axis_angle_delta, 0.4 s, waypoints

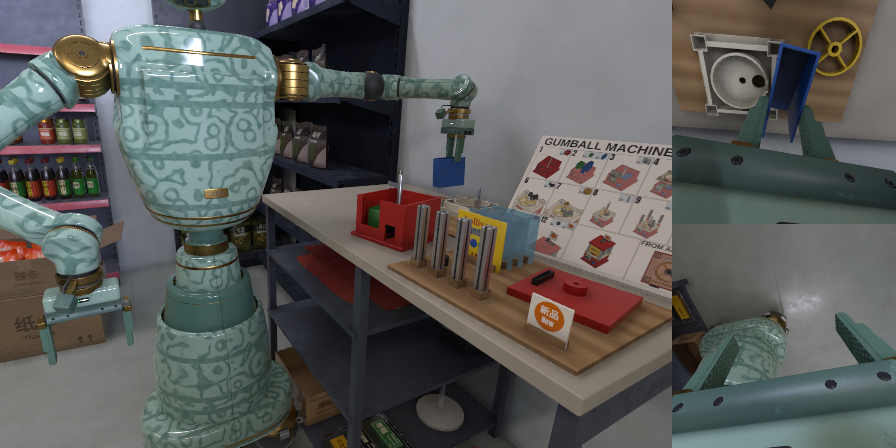R 359 -293 706, 0 0 -100, 0 -100 0, 110. L 225 747 994, 2 -4 -100, -98 20 -3, 35. Base. Camera 1113 -237 1143, -82 50 -29, 52 86 3

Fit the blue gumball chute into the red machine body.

right position: 0.0 0.0 0.0
left position: 5.3 -4.6 1.3; rotation: 0.05 -0.01 -1.00 32.4; gripper: 2.5
base: 0.0 0.0 0.0
